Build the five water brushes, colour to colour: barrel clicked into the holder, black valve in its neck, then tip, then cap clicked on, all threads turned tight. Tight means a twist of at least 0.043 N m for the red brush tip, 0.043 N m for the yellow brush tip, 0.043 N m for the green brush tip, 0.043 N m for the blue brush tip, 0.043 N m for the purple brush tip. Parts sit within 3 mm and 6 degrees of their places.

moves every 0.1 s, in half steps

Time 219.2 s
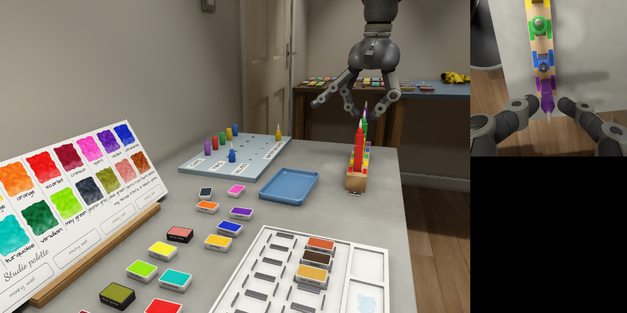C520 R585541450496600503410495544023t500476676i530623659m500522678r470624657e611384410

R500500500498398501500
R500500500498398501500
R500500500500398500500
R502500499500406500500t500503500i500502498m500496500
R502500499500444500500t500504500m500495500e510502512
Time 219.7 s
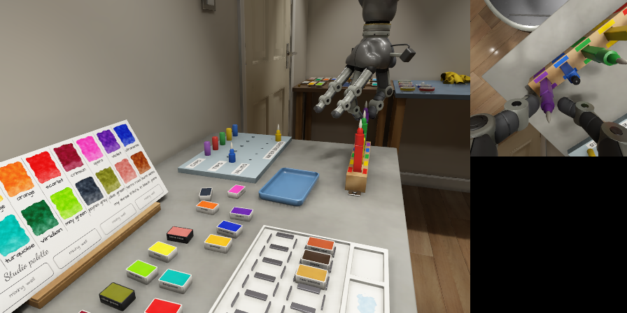C520 R585541449496600498413496450022t500476676i530622659m500521678r470624657e619384418

hold
R498500499500502500500t500504500m500495500
R500500500500508500500t500501500m500495500
R500500500500514500500m500499500
R500500500500526500500t500503499i500502498m500495498r500498501
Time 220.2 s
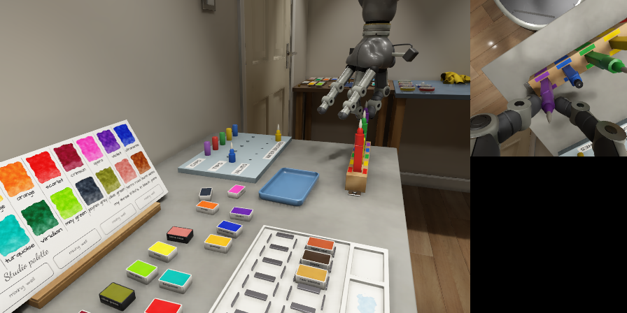C520 R585541449496600498414495449015t500479676i530622660m500517679r470624657e619384418

R500502500500556500500t500506498i500499501m500491496r500494505
R500502500500586500500t500508497i500494505m500488495r500493506
R500502500500598500500i500492506r500492506
R500502500500600500500i500491507r500492506
R500500500500600500500i500493505r500492506
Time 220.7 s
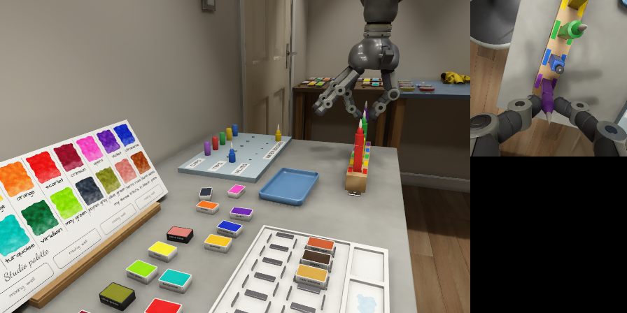C520 R585542449496600501403495523013t500480675i530614666m500516678r470615665e613384413

R500500500500600500500i500493504r500492505
R500502500500600500500i500496502r500492505e462504465
R500502500500600500500i500495503r500492505
R500500500502600499500i500493504r500492505
R500500500502600499500i500492504r500492505
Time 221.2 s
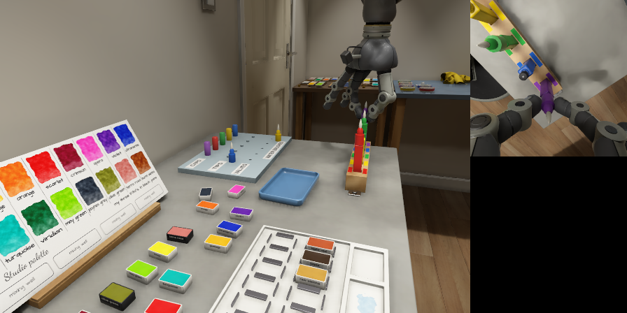C520 R585542450498600505465495593013t500480675i530605672m500516678r470603672e603385404

R500502500500598500500
R500502500500598500500i500496502r500497501
R500500500500600500500i500495502
R499502498500600500500
R500502500500600500500r500497501e451526461
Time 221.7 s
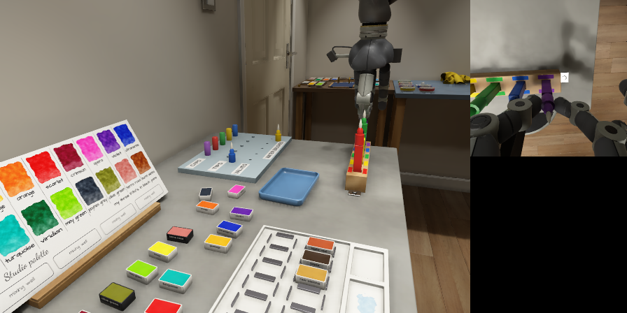C520 R585542449503600504557496582013t500480675i530596676m500516678r470597675e592389395

R500500500500600500500
R499500498499600498500
R500502500499600498500
R500502500500598500500
R500500500500598500500
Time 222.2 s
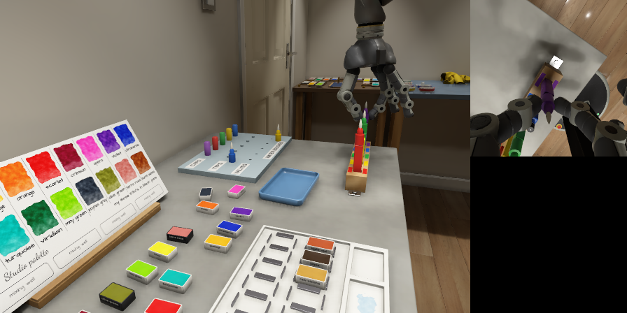C520 R585542449505600499600495500013t500480675i530595676m500516678r470595676e579398385

R500500500500600500500
R500502500502600499500
R500502500500600500500
R500500500500600500500
R500502500500600500500
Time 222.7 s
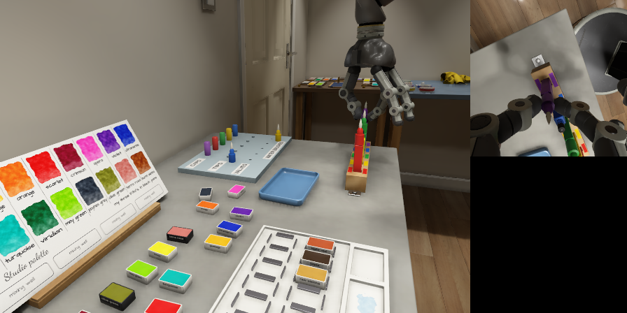C520 R585542449503600496556495417013t500480675i530595676m500516678r470595676e569409378

R500502500500592500500
R502500499500556500500
R502500499500518500500
hold
hold
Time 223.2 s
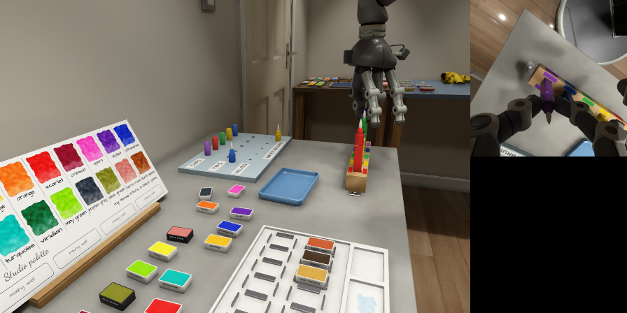C520 R585542449501600495515495401013t500480675i530595676m500516678r470595676e565414375

R500500500500500500500t500504499m500494498
R500500500500496500500t500499500m500499500
R500500500500456500500t500498500m500502500
R500500500500412500500t500497500m500503500
R501500502500394500500t500497500m500503500
R500500500500392500500
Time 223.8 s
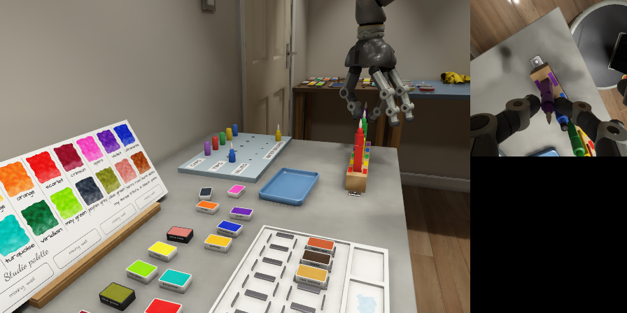C520 R585542449503600496564495423018t500477676i530595676m500519678r470595676e570408379

R500500500500392500500t500499500i500507497m500503500r500507497
R502498499500394500500i500518490r500517491
R502498499500394500500i500520489r500517491
R500498500500394500500i500518488r500516490
R498500501500394500500i500514490m500501500r500513490
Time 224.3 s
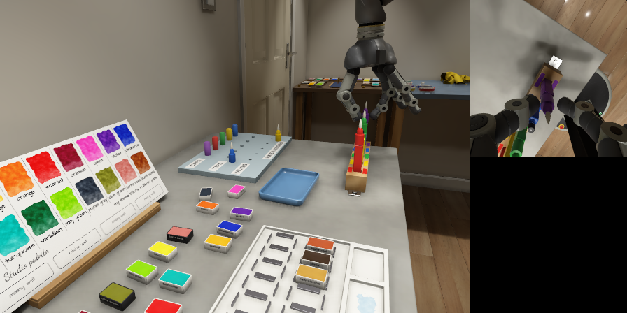C520 R585542449505600501599495516022t500476676i530615665m500522678r470612667e582396387

R500500500500396500500i500509492r500510492
R502498499500396500500i500506495r500508493
R502498499500394500500i500503497
R500500500500394500500r500503497
R500500500500394500500
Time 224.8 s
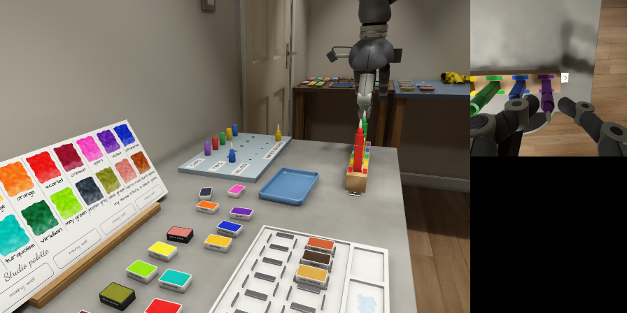C520 R585542449502600505537495593023t500476676i530624657m500522678r470624658e595388396

R500500500500394500500
R500500500498396501500
R500498500498396501500
R500498500500394500500
R500500500500394500500
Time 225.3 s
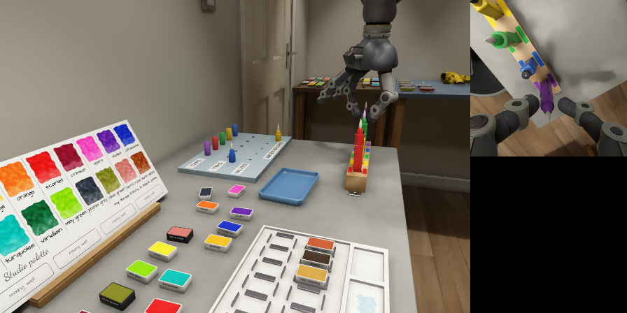C520 R585542449497600504440495579023t500476676i530624657m500522678r470624657e607385406

R502500499500394500500e530496531
R501500502500396500500
R500500500498396501500
R500500500498394501500
R502500499500402500500t500504500m500496500
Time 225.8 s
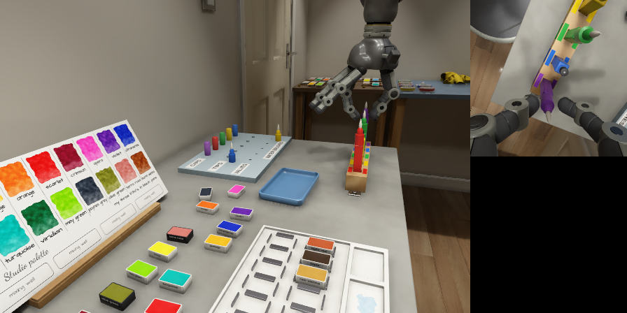C520 R585542449495600500401495489023t500476676i530624657m500522678r470624657e616384415

R502500499500442500500m500495500
Rt500504500m500495500
R500500500500502500500t500504500m500495500
R500500500500508500500t500499500m500495500
R499500498500514500500t500501500m500497499r500500501
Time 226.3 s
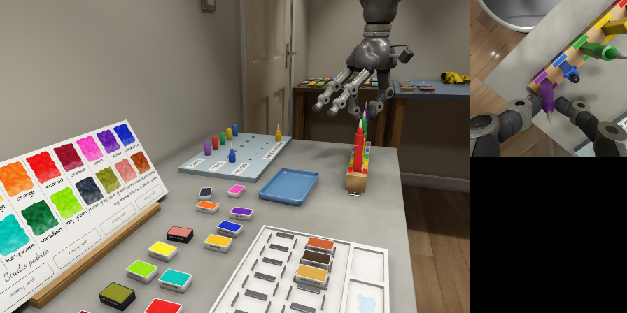C520 R585542449495600499406495466015t500479676i530624657m500517679r470624657e617384417

R500500500500524500500t500504498i500496503m500493497r500496503
R500502500500558500500t500508497i500493506m500490495r500493506
R500502500500590500500t500508497i500492506r500493506
R500502500500602500500t500508497i500492506m500490496r500492506
R500502500500604500500i500492506r500492506
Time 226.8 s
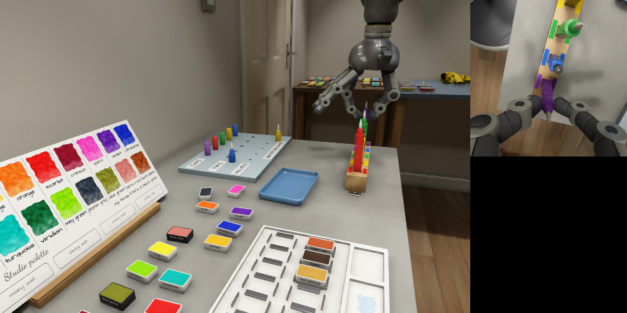C520 R585542449495600502404495528012t500480675i530616663m500516677r470617663e613384412

R500500500500604500500i500492505r500492506e461504466
R500500500500602500500i500492505r500492505
R500502500500602500500i500492505r500492505
R500502500500604500500i500493504r500492505
R500500500500604500500i500493504r500492505
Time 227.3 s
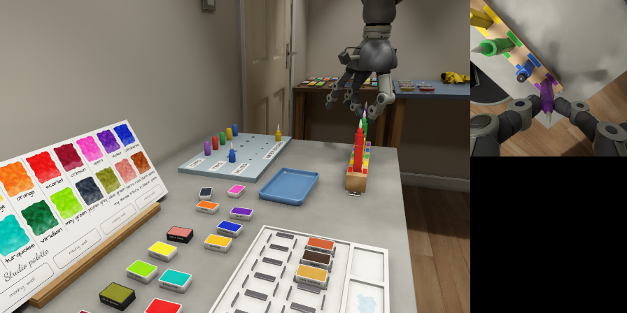C520 R585542450498600504472495596012t500480675i530605671m500516677r470605671e602385404

R500500500502604499500i500493504r500492504
R500502500501602498500
R500502500500602500500i500494503r500496502e450522459
R500500500500604500500r500497501
R500500500500604500500
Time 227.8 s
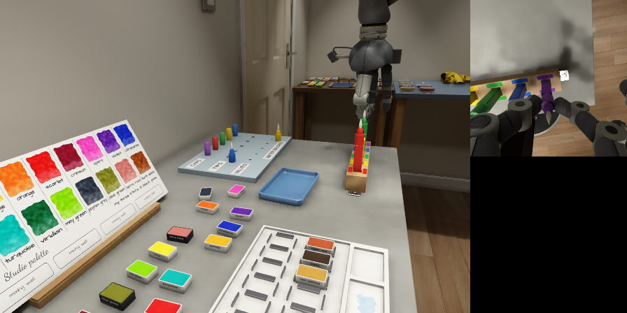C520 R585542449503600503566495575012t500480675i530596675m500516677r470597676e589391393

R500502500500602500500
R500502500500604500500
R500500500500604500500
R500500500500604500500
R500502500500602500500
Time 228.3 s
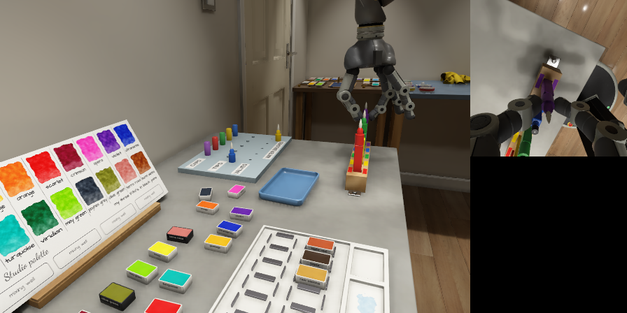C520 R585542449504600499599496484012t500480675i530595676m500516677r470595676e577400384

R500502500500602500500
R500500500499604498500
R500500500499604498500
R500502500500604500500
R500502500501596502500
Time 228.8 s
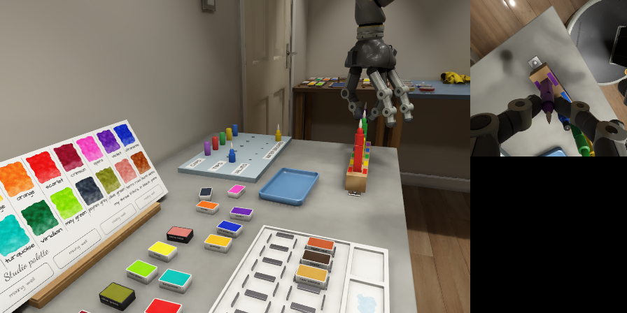C520 R585542449502600495539495408012t500480675i530595676m500516677r470595676e567412377

R502500499500558500500
R502500499500518500500
hold
hold
R500500500500500500500t500504499m500495498
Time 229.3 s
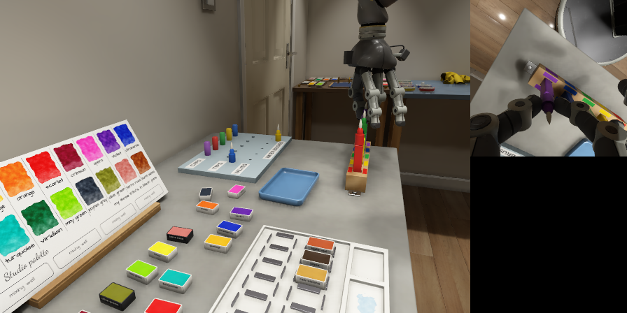C520 R585542449500600495514495401012t500480675i530595676m500516677r470595676e565415375

R500500500500496500500t500501500m500499500
R500500500500458500500t500498500m500501500
R500500500500414500500t500497500m500503500
R500500500500398500500t500497500
R500500500500398500500
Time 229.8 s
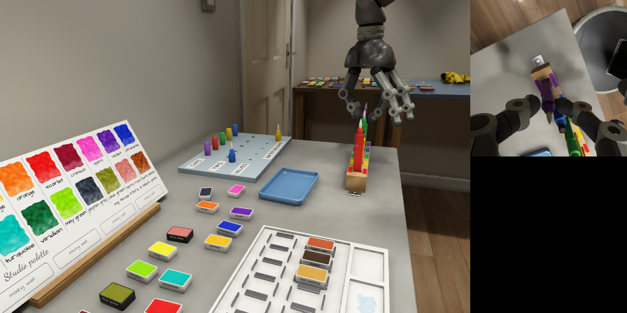C520 R585542449503600496570495428019t500477675i530595676m500519678r470595676e569408379

R500500500500398500500t500500499
R502498499500398500500t500499500i500514493m500502500r500514493
R502498499500398500500i500517491m500503500r500520489
R500500500500400500500i500517490r500520488
R500500500500400500500i500516489r500516489
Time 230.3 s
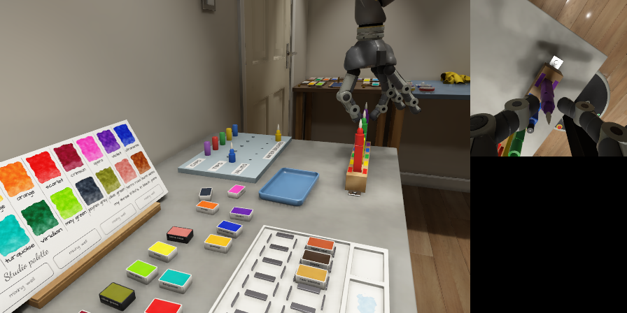C520 R585542449505600500598495519022t500476675i530612667m500522678r470614665e580397386

R500498500500398500500i500513490r500511491
R500498500500398500500r500507494
R500500500500400500500i500505496r500503497
R500500500500400500500r500505496
R500498500500400500500
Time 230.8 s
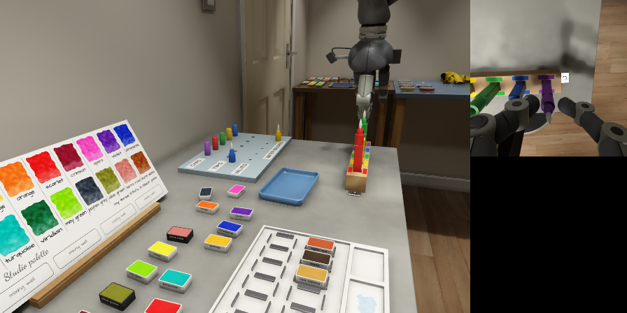C520 R585542449502600505538495592023t500476675i530624657m500522678r470622659e592389395

R500498500500400500500
R502500499500400500500
R502500499498398501500e538488535
R501500502498398501500
R500500500500400500500
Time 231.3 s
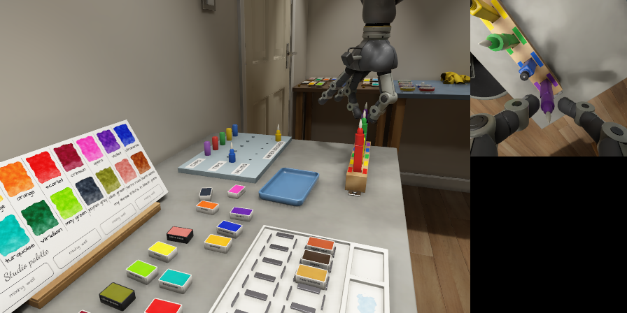C520 R585542449498600504444495583023t500476675i530624657m500522678r470625657e604385405

R500500500500400500500
R500498500498400501500
R501500502498398501500
R501500502500398500500
R500500500500408500500t500503500m500497500
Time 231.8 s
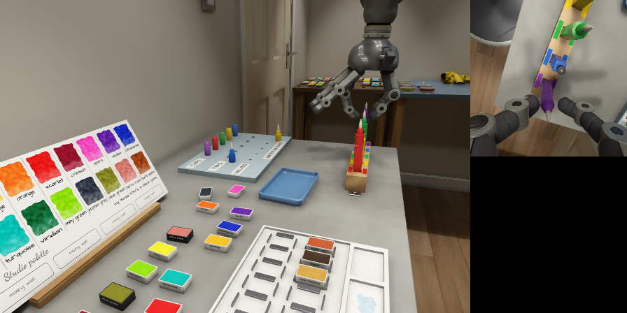C520 R585542450495600501400495500023t500476675i530624657m500522678r470625657e613384414

R499500498500446500500t500504500m500496500
hold
R500500500498502501500t500499500m500496500
R500500500498506501500m500496500
R500500500500512500500m500496500
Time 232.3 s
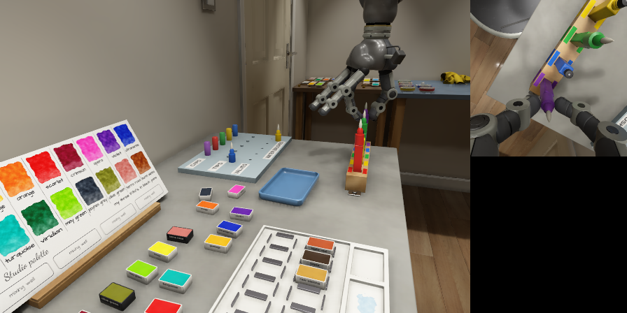C520 R585542449495600499401495488016t500477676i530624657m500517678r470625657e616384416

R502500499500526500500t500500501m500499500
R501500498500556500500t500506498i500499501m500493497r500498502
R500502500500586500500t500511496i500495504m500485493r500494505
R500502500500598500500t500514495i500491507m500480491r500493506e463502467
R500502500500600500500t500513495r500492506
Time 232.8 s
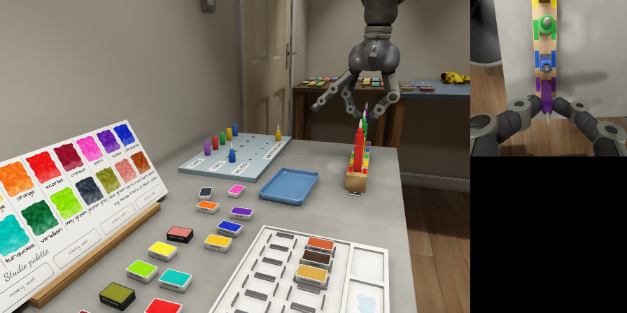C520 R585542449496600502416495554012t500479675i530618663m500515677r470619662e610385411

R500500500502600499500i500492506r500492506
R500500500502600499500i500492505r500492506
R500500500500600500500i500492505m500481492r500492505
R500500500500600500500i500492505r500492505
R500500500500598500500i500492505r500492505
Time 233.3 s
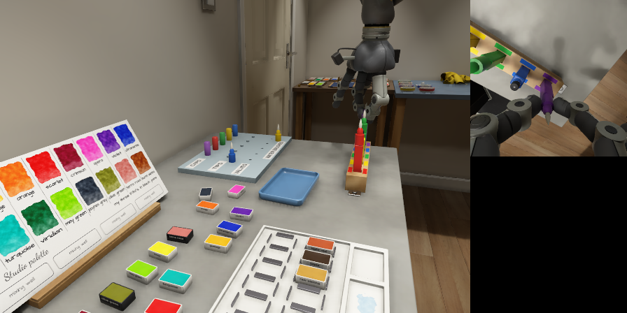C520 R585542450500600505497495600012t500480675i530607670m500515677r470607670e600386402

R500500500500598500500i500492505r500492505
R500502500500600500500i500492504r500492505
R500500500500600500500i500493504r500494503
R499500498499600498500e448528459
R500502500499600498500i500496502
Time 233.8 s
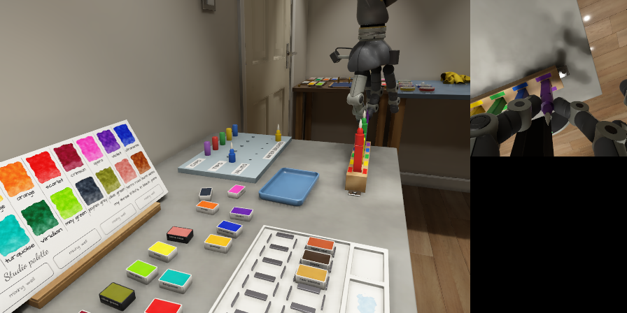C520 R585543449504600502581495559012t500480675i530597676m500515677r470598675e588392392

R500500500502598499500r500498501
R500500500500598500500
R500502500500600500500
R500500500500600500500
R500500500500598500500
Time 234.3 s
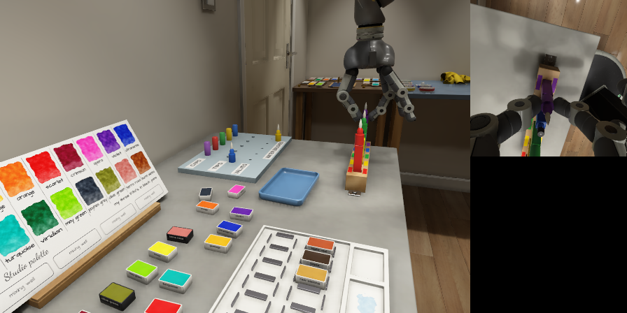C520 R585543449504600498594495467012t500480675i530595677m500515677r470596676e576401383

R500500500500598500500
R500500500500600500500
R500500500500592500500
R500500500500556500500
R500500500500520500500
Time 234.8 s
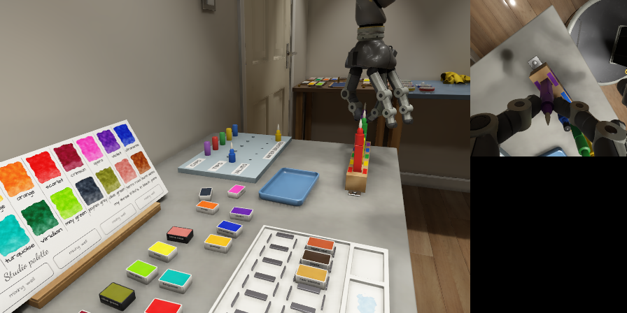C520 R585543449502600496548495412012t500480675i530595677m500515677r470596676e567411378

hold
hold
R500500500500522500500
R500500500500544500500
R500500500500546500500
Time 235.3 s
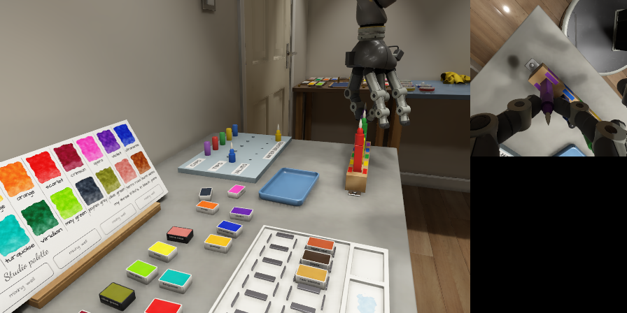C520 R585543449501600495528495404012t500480675i530595677m500515677r470596676e566413377

R500500500500538500500e486522488
R501500502500522500500
R498500501
hold
hold
R498500501500498500500t500506498m500490496
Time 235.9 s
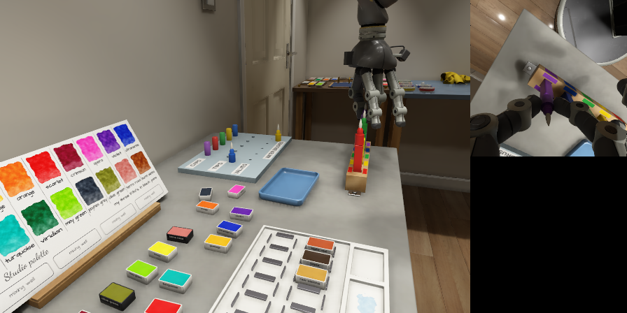C520 R585543449501600495514495401012t500480675i530595677m500515677r470596676e564416375

R498500501500496500500t500501500m500499500
R498500501500498500500t500498500m500501500
R498496501500502500500t500497500m500502500
R498480501t500497500m500502500
R500456500
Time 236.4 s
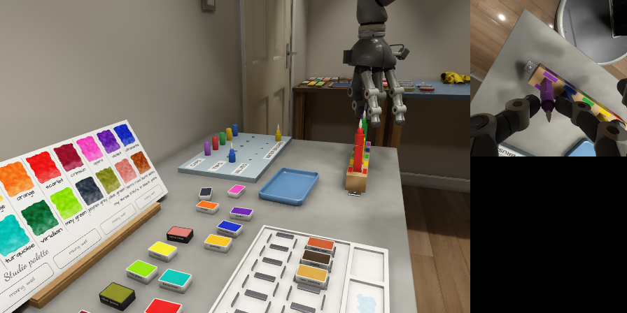C520 R585541449501600495514495401018t500477675i530595677m500518678r470596676e565415374

R498430501500498500500t500500499
R490416507500494500500t500498500i500514493m500505500r500513493
R461432524500478500500t500497500i500517491m500506500r500517490
R432464543499462498500t500497501i500521487r500516490
R415500557499454498500i500517487r500514490
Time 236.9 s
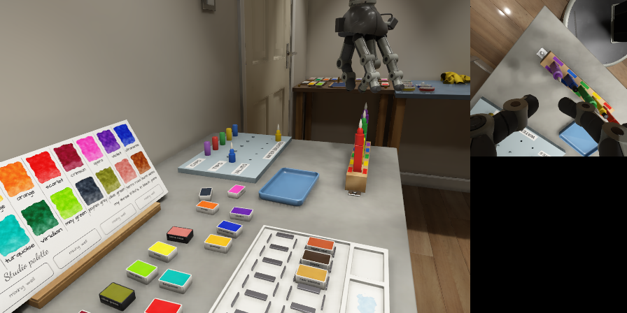C520 R577524454501600496530495405026t500474675i530610668m500523678r470611668e571406371

R411524558500452500500i500512491r500513490
R414538555501452502500i500508493r500510492
R416546552501454502500t500499500i500504496r500506495
R417552552501454502500
R417556552501454502500i500505496
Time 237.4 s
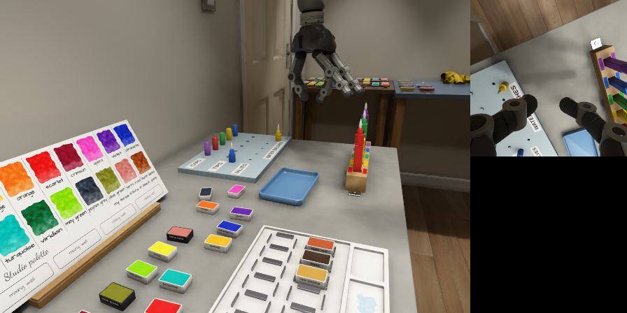C520 R553534470504600496569494428028t500473676i530620661m500524678r470624658e563417387

R421558551501456502500i500505496
R425556548501458504500
R439548539501468504500i500503497
R458534527501478502500
R479518513502488501500
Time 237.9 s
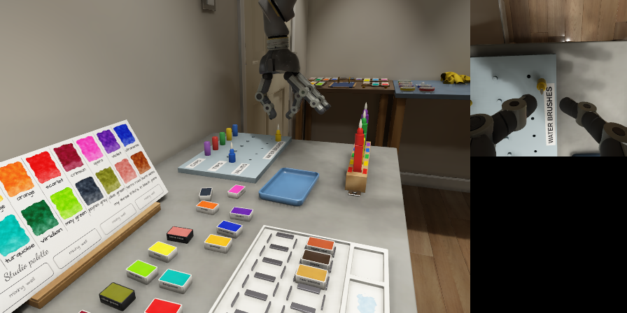C520 R535547481505600496589494455028t500473676i530624657m500524678r470624657e559432400

R495506504503496503500
hold
hold
R500520500500500500500
R500540500
